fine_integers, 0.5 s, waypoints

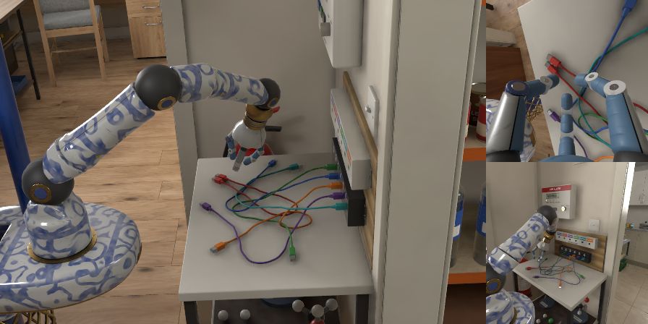R 472 303 940, -32 30 -90, 66 -61 -44, 27, tips 0 -21 147, 19 11 146, -19 11 146. Base. Camera 553 -1216 1763, -4 88 -48, 100 1 -6
47235,30337,93963,-24813,-10910,2435,2738,0,-2147,14667,1892,1085,14623,-1896,1073,14627,0,0,0

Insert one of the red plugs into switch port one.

45551,32355,91867,-24622,-11776,2530,2758,0,-2154,14629,1928,1098,14654,-1913,1067,14637,18,-3,-1
